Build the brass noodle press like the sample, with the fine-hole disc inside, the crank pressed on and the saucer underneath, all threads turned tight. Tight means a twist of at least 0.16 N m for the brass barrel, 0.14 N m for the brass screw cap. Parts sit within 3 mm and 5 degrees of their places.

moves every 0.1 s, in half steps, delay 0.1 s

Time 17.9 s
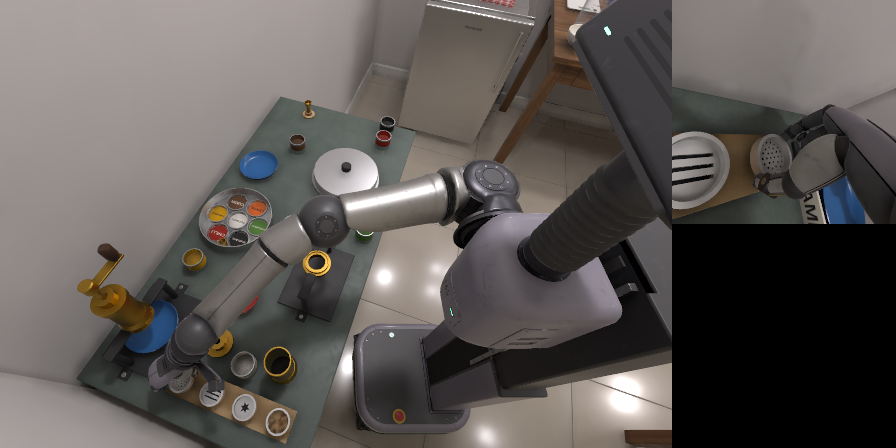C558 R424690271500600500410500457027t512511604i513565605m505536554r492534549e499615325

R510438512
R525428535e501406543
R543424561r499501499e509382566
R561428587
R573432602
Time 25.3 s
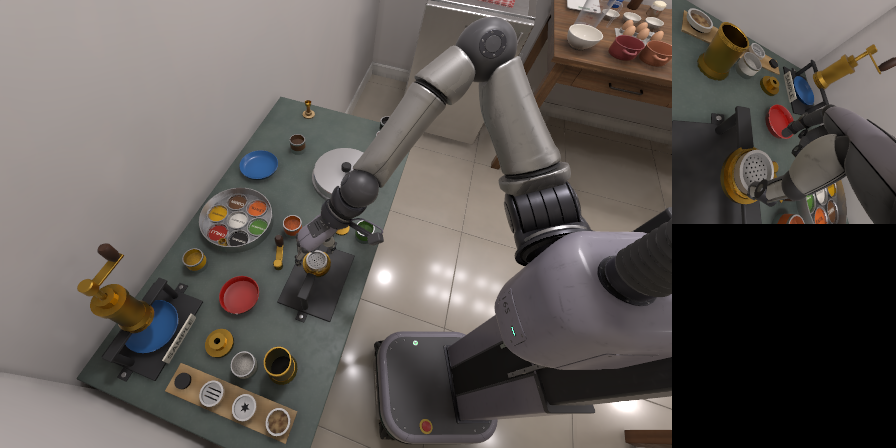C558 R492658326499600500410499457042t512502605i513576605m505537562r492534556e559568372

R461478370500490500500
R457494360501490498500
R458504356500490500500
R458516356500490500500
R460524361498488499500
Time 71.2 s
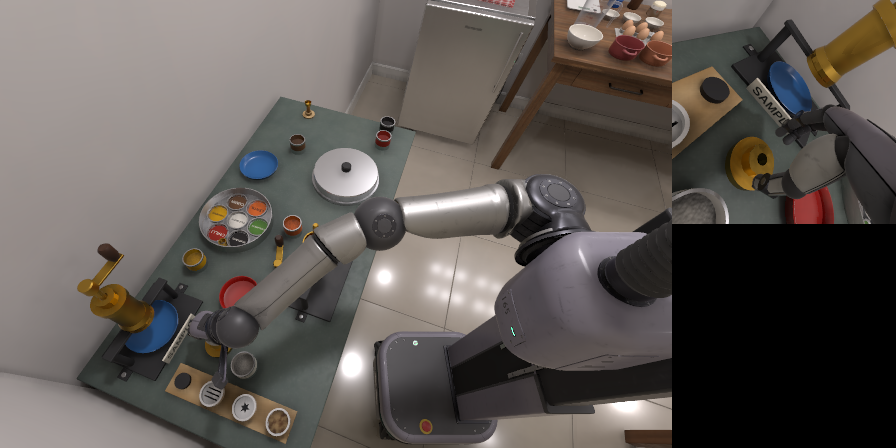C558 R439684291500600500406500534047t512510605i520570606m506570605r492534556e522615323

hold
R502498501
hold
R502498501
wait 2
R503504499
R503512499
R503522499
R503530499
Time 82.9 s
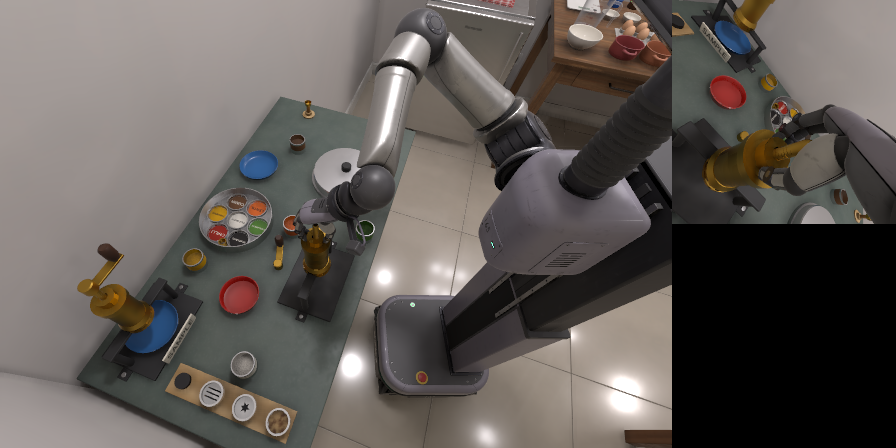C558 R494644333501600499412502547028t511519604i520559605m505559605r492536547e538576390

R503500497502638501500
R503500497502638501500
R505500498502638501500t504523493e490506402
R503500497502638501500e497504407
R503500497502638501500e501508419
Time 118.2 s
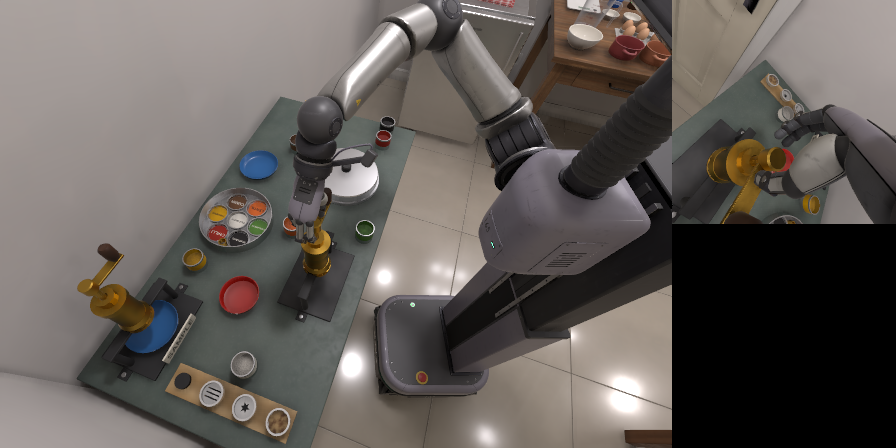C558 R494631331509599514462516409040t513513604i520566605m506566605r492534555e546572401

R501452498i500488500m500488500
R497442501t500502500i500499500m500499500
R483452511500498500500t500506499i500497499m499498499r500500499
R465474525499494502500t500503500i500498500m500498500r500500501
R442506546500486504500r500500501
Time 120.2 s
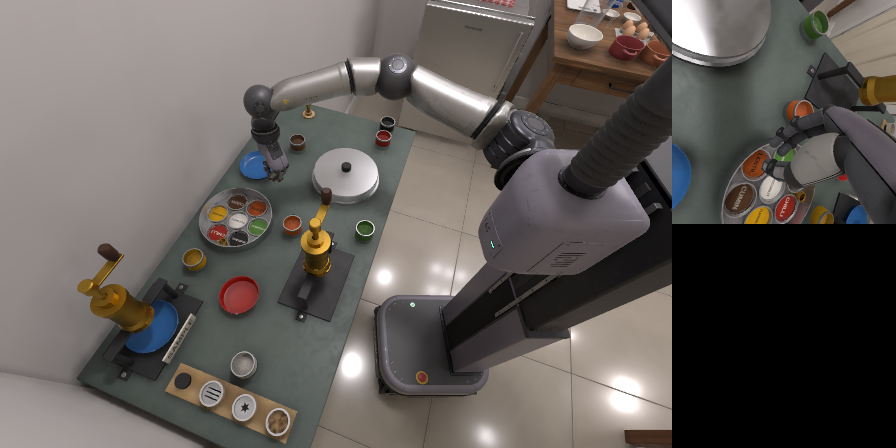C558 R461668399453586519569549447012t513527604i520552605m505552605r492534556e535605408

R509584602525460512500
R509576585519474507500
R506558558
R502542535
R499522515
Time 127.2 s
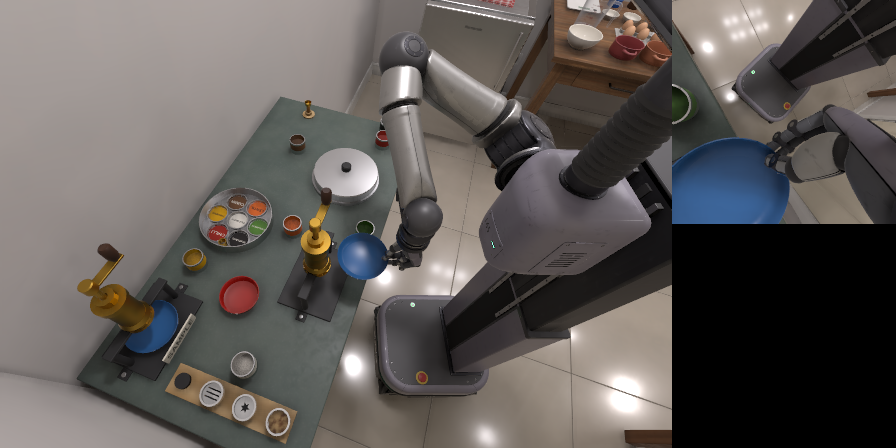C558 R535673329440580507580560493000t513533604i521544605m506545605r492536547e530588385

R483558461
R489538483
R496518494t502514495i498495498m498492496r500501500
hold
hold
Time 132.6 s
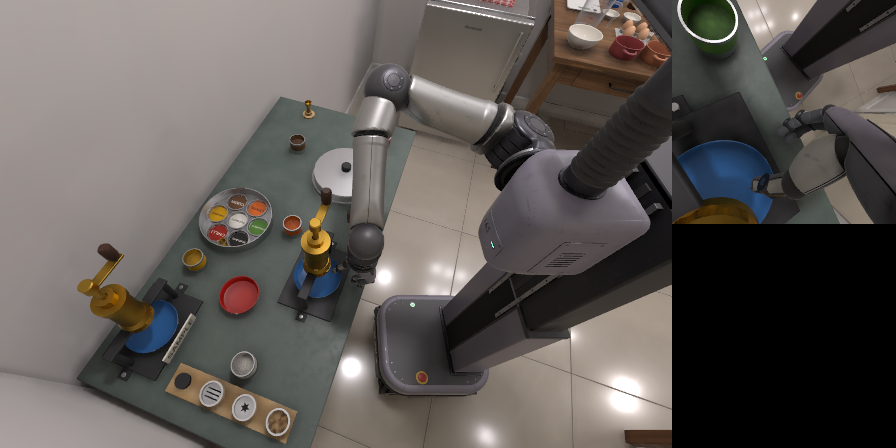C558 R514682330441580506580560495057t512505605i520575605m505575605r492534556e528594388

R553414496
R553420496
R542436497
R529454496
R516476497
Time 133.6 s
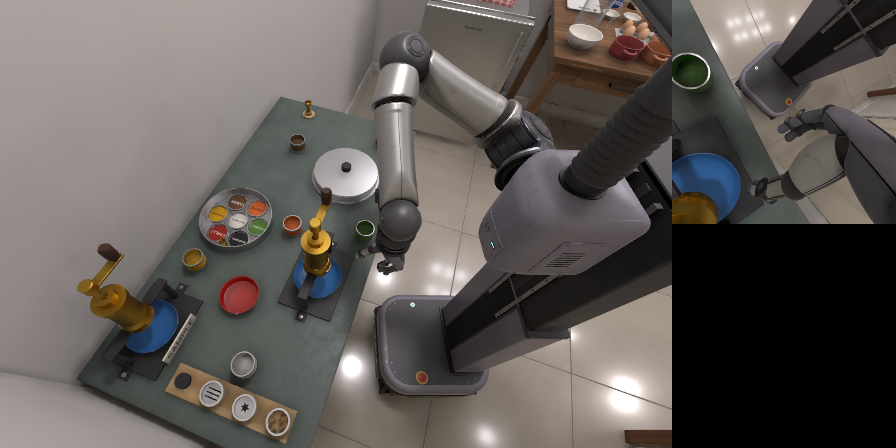C558 R524665329441580506580560495060t512503605i520576605m505575605r492534556e533584391

hold
hold
hold
hold
hold
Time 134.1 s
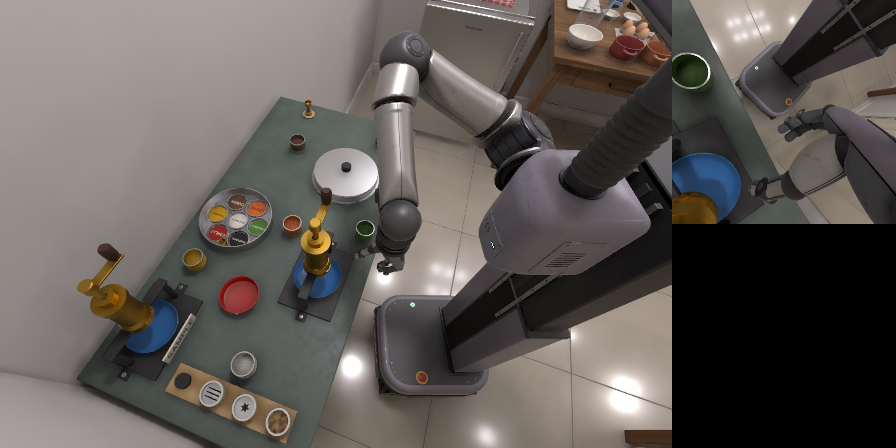C558 R524665329441580506580559495060t512503605i520576605m505575605r492534556e533584391

done
